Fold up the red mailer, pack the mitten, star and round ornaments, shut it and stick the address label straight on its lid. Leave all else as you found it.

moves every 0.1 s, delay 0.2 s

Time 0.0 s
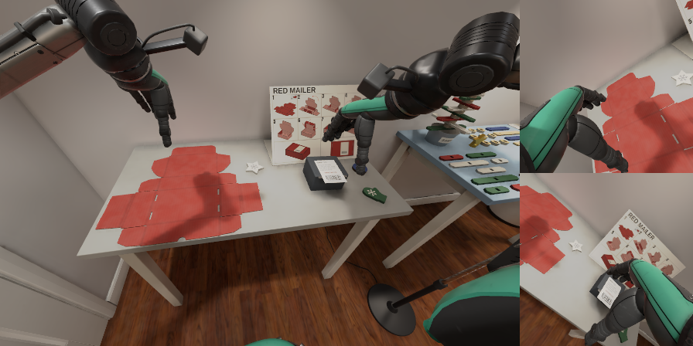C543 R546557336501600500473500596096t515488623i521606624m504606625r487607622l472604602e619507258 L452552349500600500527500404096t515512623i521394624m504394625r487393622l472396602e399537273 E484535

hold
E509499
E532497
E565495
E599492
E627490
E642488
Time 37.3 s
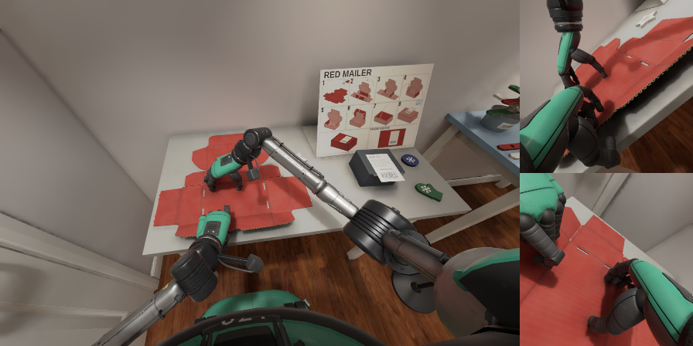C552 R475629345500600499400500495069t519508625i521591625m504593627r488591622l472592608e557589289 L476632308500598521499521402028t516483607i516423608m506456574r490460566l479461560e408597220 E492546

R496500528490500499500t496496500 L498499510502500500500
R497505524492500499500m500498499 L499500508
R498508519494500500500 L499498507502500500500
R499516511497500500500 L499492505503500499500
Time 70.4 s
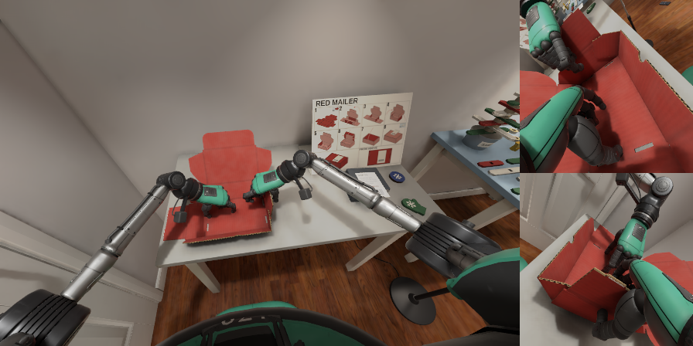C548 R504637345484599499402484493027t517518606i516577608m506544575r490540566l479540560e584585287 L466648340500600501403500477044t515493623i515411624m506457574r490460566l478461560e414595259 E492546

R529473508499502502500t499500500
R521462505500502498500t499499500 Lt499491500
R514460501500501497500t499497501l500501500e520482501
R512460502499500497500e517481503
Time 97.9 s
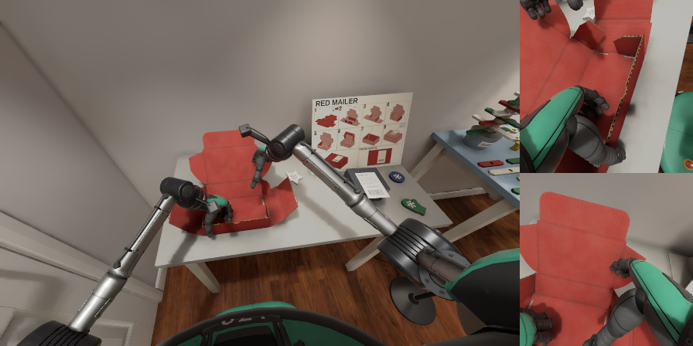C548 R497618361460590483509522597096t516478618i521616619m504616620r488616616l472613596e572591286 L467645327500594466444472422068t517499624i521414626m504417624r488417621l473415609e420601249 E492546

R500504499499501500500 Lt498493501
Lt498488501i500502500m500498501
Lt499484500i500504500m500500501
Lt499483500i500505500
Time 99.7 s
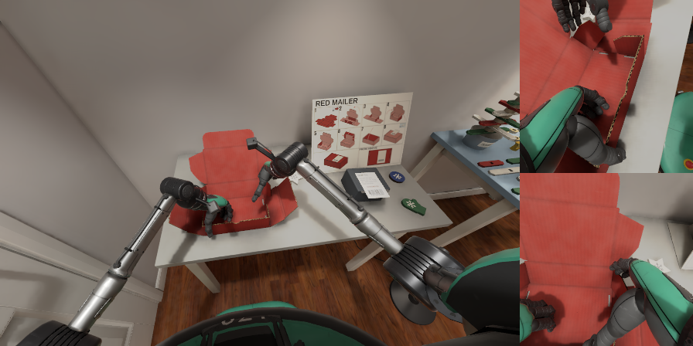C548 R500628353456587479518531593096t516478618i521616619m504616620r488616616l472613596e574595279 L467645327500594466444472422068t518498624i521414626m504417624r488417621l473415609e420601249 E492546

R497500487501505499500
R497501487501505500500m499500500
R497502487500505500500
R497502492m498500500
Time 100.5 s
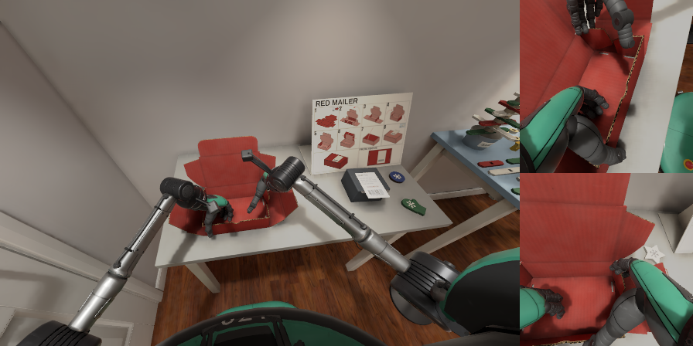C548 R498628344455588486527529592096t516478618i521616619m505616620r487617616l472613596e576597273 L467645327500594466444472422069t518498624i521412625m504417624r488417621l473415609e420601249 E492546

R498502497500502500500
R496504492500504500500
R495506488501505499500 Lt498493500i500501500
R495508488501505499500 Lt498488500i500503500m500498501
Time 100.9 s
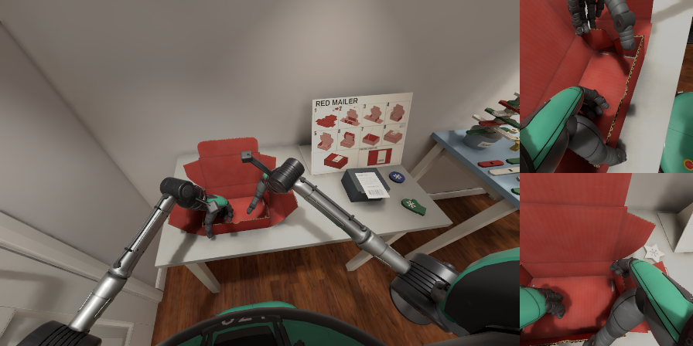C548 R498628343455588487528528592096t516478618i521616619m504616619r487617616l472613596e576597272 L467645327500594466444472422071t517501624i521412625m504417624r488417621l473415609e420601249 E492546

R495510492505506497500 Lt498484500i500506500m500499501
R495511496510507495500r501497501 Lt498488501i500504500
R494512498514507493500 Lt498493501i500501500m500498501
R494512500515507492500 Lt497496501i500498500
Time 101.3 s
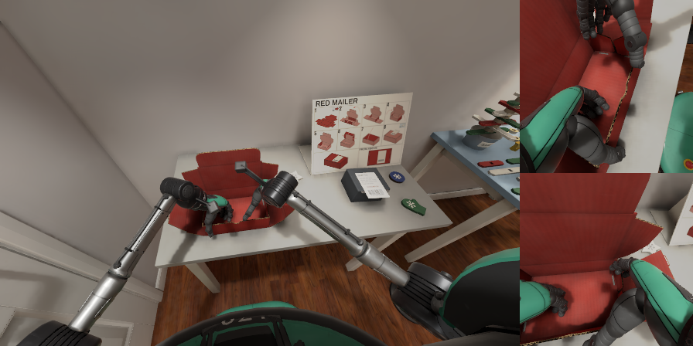C548 R496631339457590496536521591096t516478618i521616619m504615619r488617616l472613596e575599268 L467645327500594466444472422064t518496624i521416625m504417624r488417621l473415609e420601249 E492546

R494512500515508492500m497502500 Lt497496500i500497500m500497501
R494512501515508493500m497503500 Lt498496500i500497500
R496509501510505495500 Lt498497500
R498505501t500501500m498504499 Li500498500
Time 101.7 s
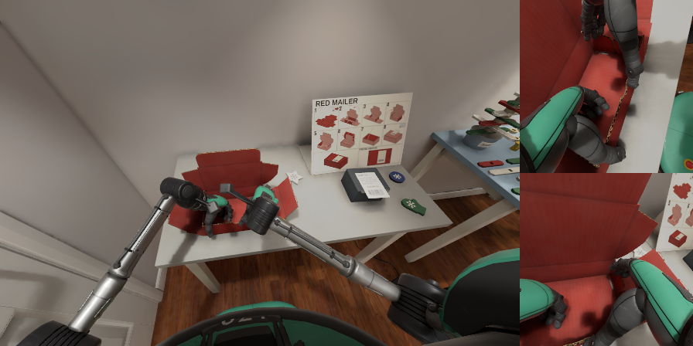C548 R494636339468593519546497589096t515478618i521616619m504614620r488617616l472613596e571602264 L467645327500594466444472422067t518498624i521414625m504417624r488417621l473415609e420601249 E492546

hold
Rm498504498r501496502 Lt498498501
R500501502i500500499m498505497l500501499
R504498502496495502500t503499499i500502498m498507496r501498501l500502498
R508493502491487504500t503498498m498508496e524491508 Lt498495500
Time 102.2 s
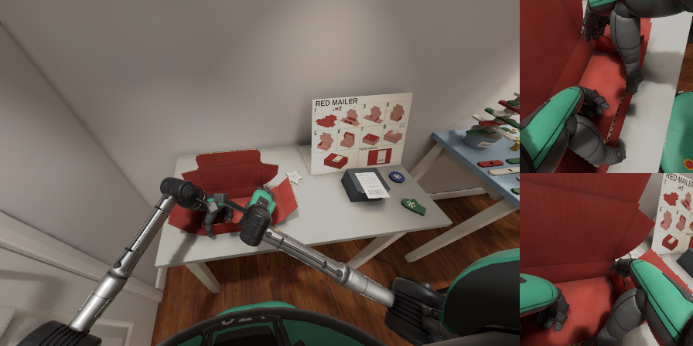C548 R494637339472592526548490587096t514478617i521616619m504615621r487618615l472613596e569603263 L467645328500594466444472422068t517499624i521413625m504417624r488417621l473415609e420601249 E492546

R511490501488482505500t500498498r501498500e531487512 Lt498491500i500501500m500497501
R512489501486481505500t498499500m498507497 Lt498489500i500503500m500498501
R513486506484478504500m498506498 Lt498492501i500501500
R514481513481475504500 Lt497495501m500497501
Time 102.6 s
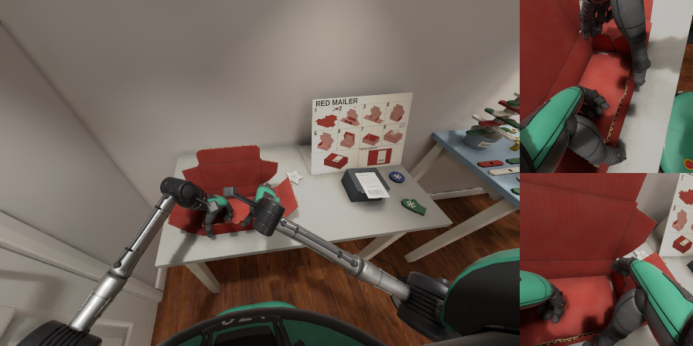C548 R496634339465593513535501594096t517476616i521618617m504618618r487619615l472613596e577600265 L467645327500594466444472422068t518498624i521413625m504417624r488417621l473415609e420601249 E492546

R512478519484480504500m498503499 Lt497497501i500498500
R507479523489489503500m499500500
R501485521494498501500m501497501r500501500 Lt498496500
R497490518497504500500m502496502r499502499 Lm500496501
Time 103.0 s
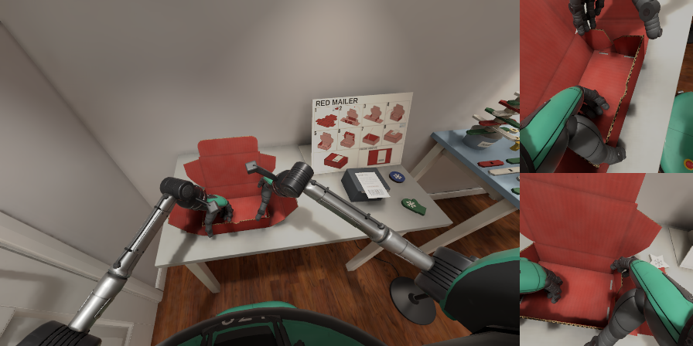C548 R501627341461590480505524597096t515475616i521618617m502623616r488617615l472613596e585592274 L467645327500594466444472422068t518499624i521414625m504417624r488417621l473415609e420601249 E492546

R496493516499507500500m502496502
R497494515500507500500 Li500499500
R498496511500505500500 Lt497497501
hold
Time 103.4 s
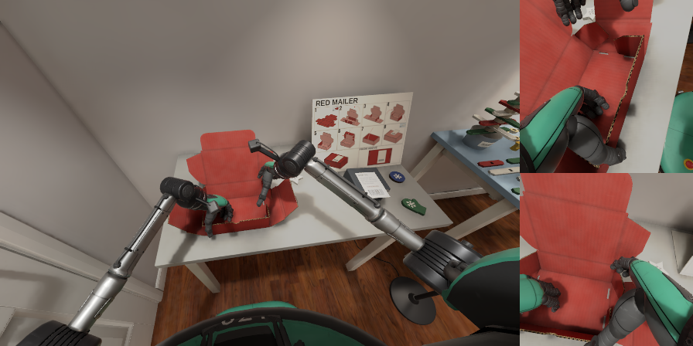C548 R501622348459588476507529595096t515475616i521618617m504619618r488618614l472613596e582591280 L467645327500594466444472422068t518499624i521413625m504417624r488417621l473415609e420601249 E492546

R499501503500501500500
R500501502 Lt498495500
Rt500501500i500498501m500498501r500500501l499500500 Lt498490500i500501500m500497501
R502507502499503500500t500503501i500499500m500499500r500498502 Lt498487500i500503500m500498501
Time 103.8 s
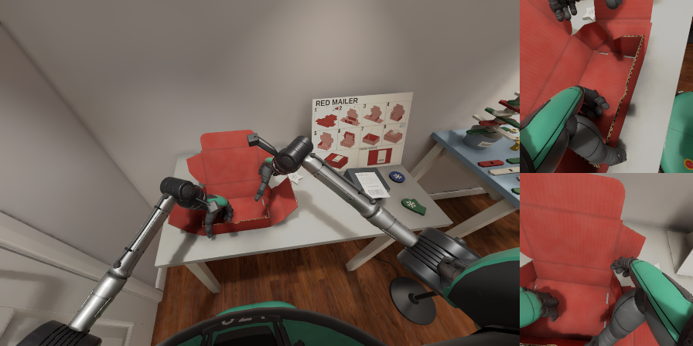C548 R501621350458588478512529595096t515476616i521618617m504618618r487618614l472613596e580591281 L467645327500594466444472422070t517500624i521413625m504417624r488417621l473415609e420601249 E492546

R505514503497507500500t500508503i500497502m500497501 Lt498491501i500502500
R505517501497506501500t500502501i500501500m500499500 Lt497495501i500499500m500497501
R502514497t500505502i500498501m500498501 Lt497496501
R499510492500503500500t500496499i500499501m500500501 Lt497496500i500498500
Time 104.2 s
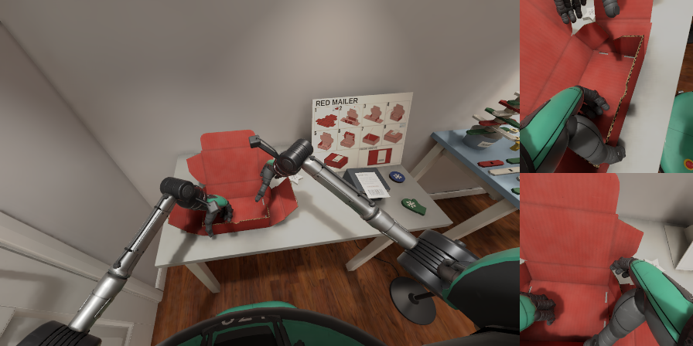C548 R502624351456587479517531593096t515480618i521616618m504616619r487617616l472611597e580591281 L467645327500594466444472422065t518497624i521415625m504417624r488417620l473415609e420601249 E492546

R497505488501505499500t500497499 Lt498496500
R496503487501505499500l500502498 Li500499500m500496501
R495504487501505499500e502503493 Lt498497500
R496504491500504499500 Li500498500
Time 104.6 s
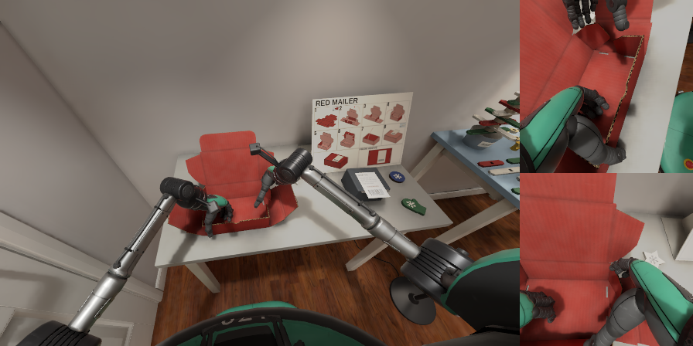C548 R502627347455588482522530593096t515478618i521615619m505617619r487616616l472611597e581593277 L467645327500594466444472422068t518498624i521414625m504417624r488417620l473415609e420601249 E492546

R498503496
Rm498498501l499503497
Lt497498501
Rm498497501
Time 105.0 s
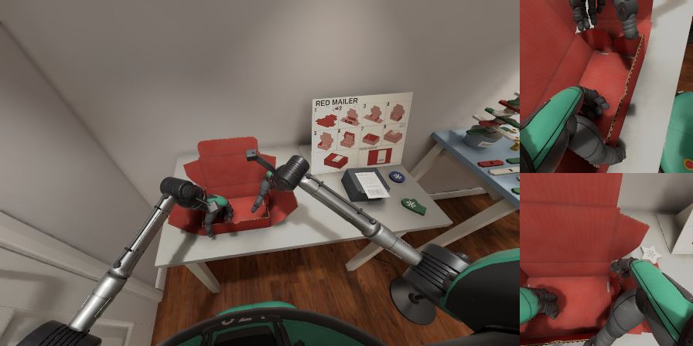C548 R501628344455588486526528592096t515478618i521615619m505617619r487616616l473610598e581594275 L467645327500594466444472422067t518498624i521413626m504417624r488417620l473415609e420601249 E492546

R497504496499502500500
R495505491500504500500i500500499 Lt498495500i500499500
R493507487500505500500m499497500 Lt498491500i500501500m500497501
R494509488501506499500 Lt498488500i500502500m500498501
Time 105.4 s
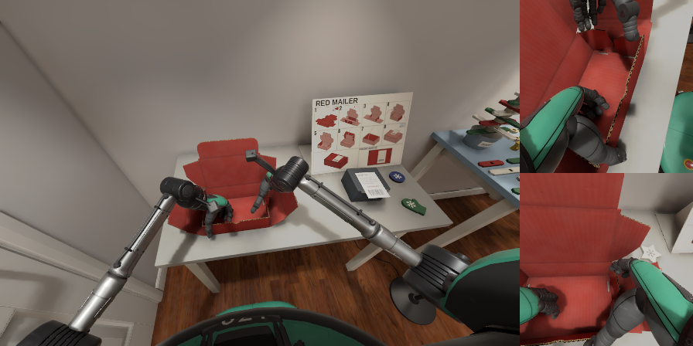C548 R500628343455588487528528592096t515478618i521615619m504617620r487616616l472611598e581594275 L467645327500594466444472422070t517500624i521413626m504417624r488417620l473415609e420601249 E492546

R494511492505506497500 Lt498492501i500501500
R493512496510507495500m499498501 Lt497495501m500497501
R493512499514507493500 Lt497497501i500499500
R493511500515507492500m500499501 Li500498500
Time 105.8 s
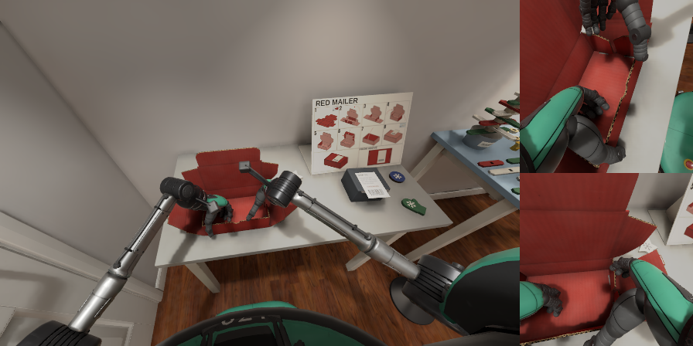C548 R498631339457590496536521591096t515478618i521615618m503615619r487616616l472611598e580596271 L467645327500594466444472422066t518497624i521415626m504417624r488417620l473415609e420601249 E492546

R493511500515507492500 Lt498496500
R494511500515507493500i500501501m501500501 Lm500496501
R495508500510505495500
R497504501505502498500
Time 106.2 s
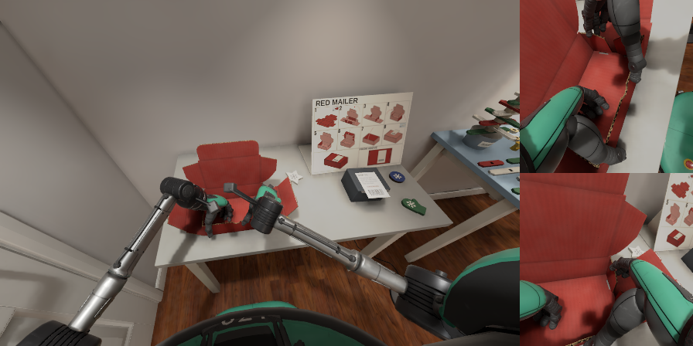C548 R496636339468593519546498589096t515478618i521615618m503615620r487616616l472611598e575600267 L467645327500594466444472422068t518499624i521414626m504417624r488417620l473415609e420601249 E492546

Rt501501500m501499500 Lt497497500
Ri499500499m501499500 Li500498500
R500501502499500500500i499501499
R502497503495496502500t505494496i499507494m501505495r500506495l499508493
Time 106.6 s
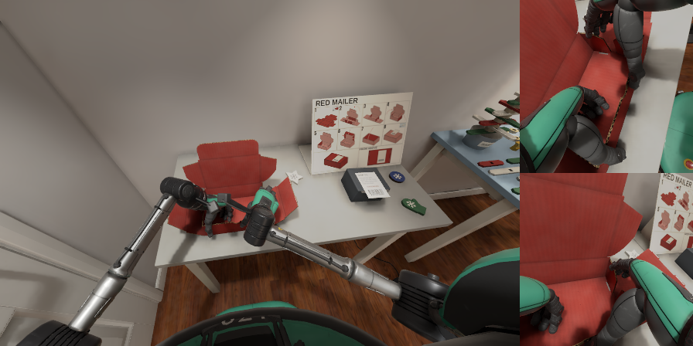C548 R496637339472592527549490587096t514478617i522616619m503616620r487616616l472611598e573601266 L467645327500594466444472422068t518498624i521414626m504417624r488417620l473415609e420601249 E492546

R505492504491491504500t504488490i499511490m501512489r500507494l498512488 L497512496494500499500t498498501
R507488505488487505500t498487488i499516485m501511489r500511492e522487511 L497511497494499498500
R508487505487485505500t497492493i500511490m501511491r500509493 L497512497494499497500
R511483509484481505500t499496496i500504497m500505497r500507494 L497512496494499497500t497495500r500501501
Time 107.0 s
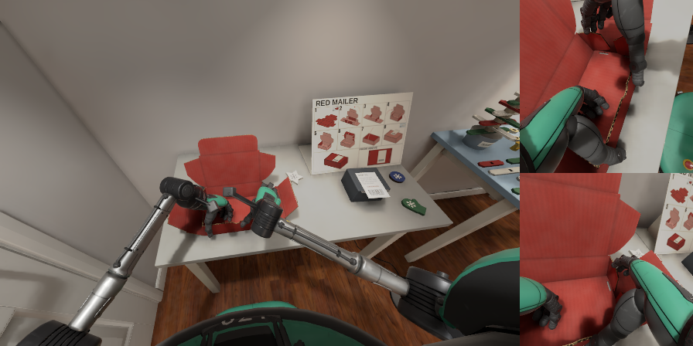C548 R497635340466593517541499591096t518469612i521623612m504624612r487622611l471619591e576600267 L467645327501594465444472422069t518499624i521413626m504417624r488417620l473415609e420601249 E492546

R515479513482477505500i500499502m499502500l499504496 Lt497490500i500503500m500497501
R513476521484482504500m499499501 L497512496494500498500t497485500i500505500m500499501
R506478525488492503500l499504496 L498512496493500497500t496488501
R496486520492503500500l499503496 L497512496493499497500t496492501i500501500m500498501
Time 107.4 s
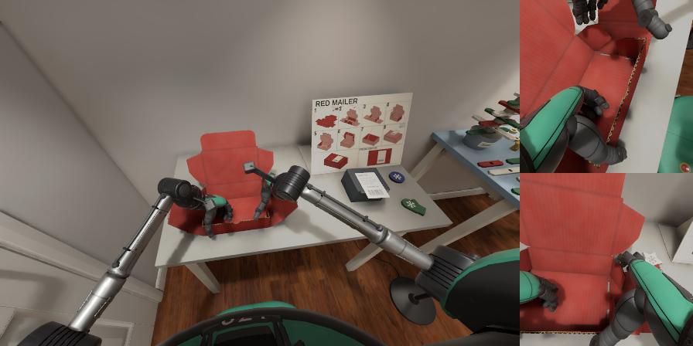C548 R502627342459590486515521597096t515463606i521630606m504631608r487631604l470622588e585592274 L467645328504593464444473422067t519497624i521413626m504417624r488417620l473415609e420601249 E492546

R489494511494509496500 L497512497494499497500t495495501i500498500
R485499506495512493500 L497512497494500497500t495497500i500497500m500497501
R485500505496513493500 L498512497494500497500t495497500
R485500505496513493500 L498512497494500497500t495497500i500498500
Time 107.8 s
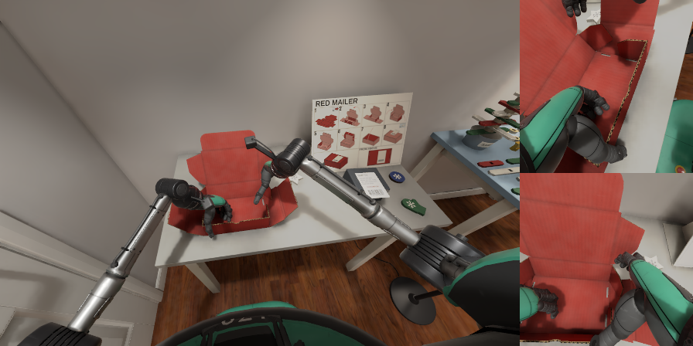C548 R500622348459589478520532593096t515463606i521630607m504630608r487631604l469625583e581590282 L467645327509592463445473421066t520497624i521415626m504417624r488418620l473415609e420601249 E492546

R485501505496512493500 L498512497494500497500t495497500
R489500504497508495500 Lt495497500m500496501
hold
Lt494497501i500499500
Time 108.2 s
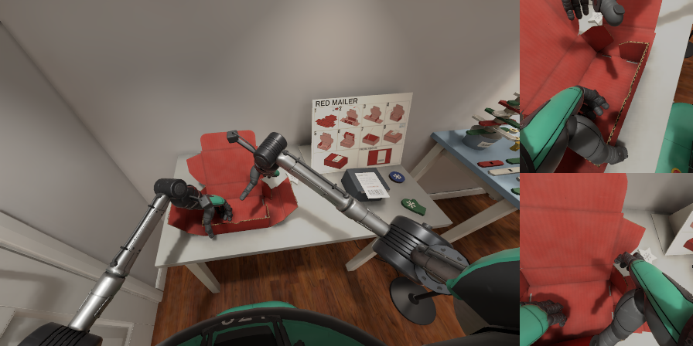C548 R494622349464591479539535585096t515463606i521630607m504630608r487631604l469625583e570590288 L467645328512591461445474421068t521499624i521413626m504418624r488419620l473415609e421601249 E492546

hold
hold
R499507500500501499500 Lt494495500
R500513499499502498500 Lt495490500i500503500m500497501
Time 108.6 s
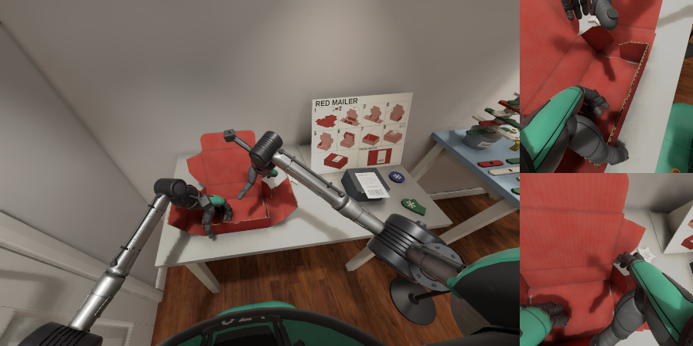C548 R494622349464591479540535585096t515463606i521630607m504630608r487631604l469625583e568590289 L467645328512591461445474421070t521500624i521412626m504418624r488420620l473415609e421601249 E492546

R500515497 Lt495485500i500505500m500498501
R500512496 Lt495488501
R500508492502501502500e510504492 Lt494492501i500501500m500497501
R500505489505503505500 Lt494495501i500498500
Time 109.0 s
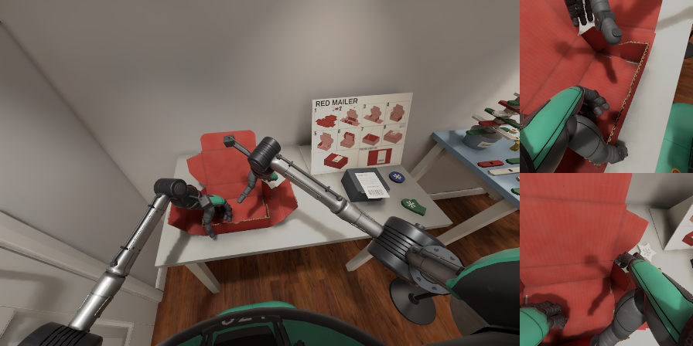C548 R494626348465591479542535584096t515463606i521630607m504630608r487631604l469625583e567591288 L467645328512591461445474421064t521496624i521416626m504418624r488419620l473415609e421601249 E492546

R500505486507504507500 Lt494496500i500497500m500497501
R499505486508504508500 Lt494497500
R499506487508504508500 Li500498500
R499506488507504508500r500499501 L498512496m500496501
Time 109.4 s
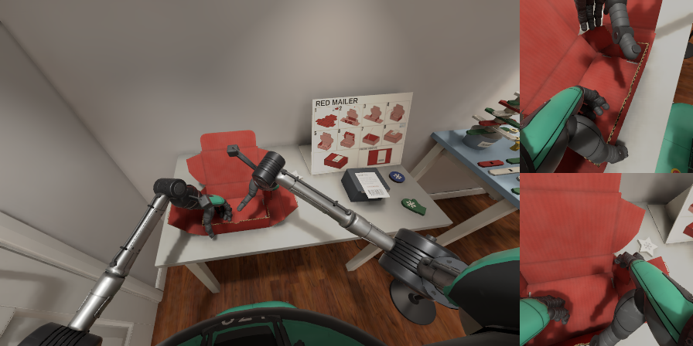C548 R494628343458590488543531585096t515463606i521630607m504630608r488632604l469625583e572593282 L467645327512591461445474421067t521498624i521414626m504418624r488419620l473415609e421601249 E492546

R498505491505502506500 Lt494497501
R499503496502501503500 Li500499500
Rr499498502 Lt494497500
Lt494494500
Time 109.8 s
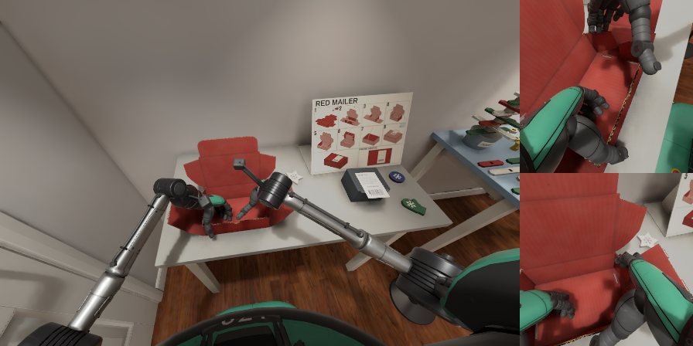C548 R493629339450587499544526586096t515463606i521630607m504630608r488632603l469625583e578596274 L467645328512591461445474421069t521499624i521413626m504418624r488419620l473415609e421601249 E492546

R499502502 Lt494490500i500503500m500497501
R499504498502501503500r498498502 Lt494488501i500504500m500498501
R498508493506503506500 Lt494492501i500502500m500497501
R497511493509506504500 Lt494495501i500499500
R494513498511508498500 Lt494496500m500497501
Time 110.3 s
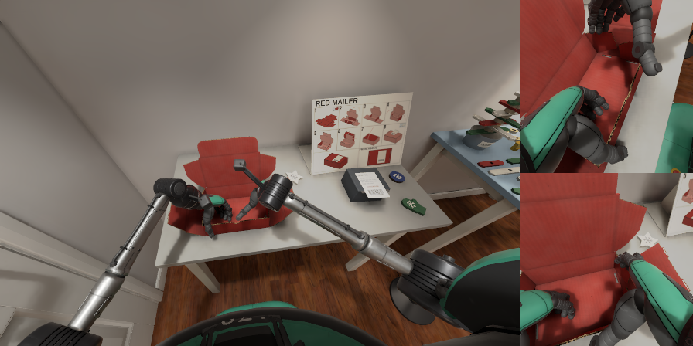C548 R493630339449586500544525586096t515463606i521630607m504630608r488632604l469625583e578596273 L467645327512591461445474421066t521497624i521415626m504418624r488419620l473415609e421601249 E492546

R492514503512509494500 Lt494497500i500498500
R492515504513509493500r497498501 Lm500497501
R493516503513509493500 Lt494497500
R493515503512509493500r497498501e480506498 Lt494498500i500499500m500496501
